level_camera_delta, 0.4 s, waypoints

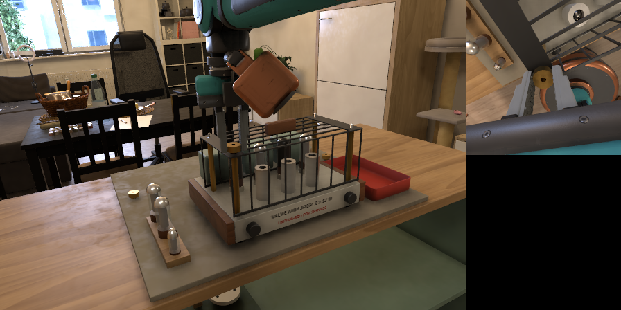R -10 184 555, 0 100 0, 99 0 17, 24. Camera 399, -2 35 94, 100 6 0

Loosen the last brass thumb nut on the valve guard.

R500500499500582499513
